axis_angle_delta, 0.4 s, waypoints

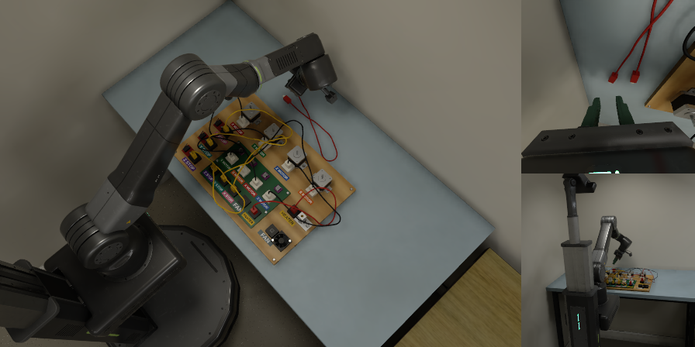R 759 55 81, 16 55 -82, -96 -11 -26, 28. Base. Camera 230 -498 1237, 20 32 -93, 74 -67 -7

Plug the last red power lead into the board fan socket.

position: -0.1 -0.3 -2.6; rotation: 0.56 0.40 -0.73 27.6
base: 0.0 0.0 0.0
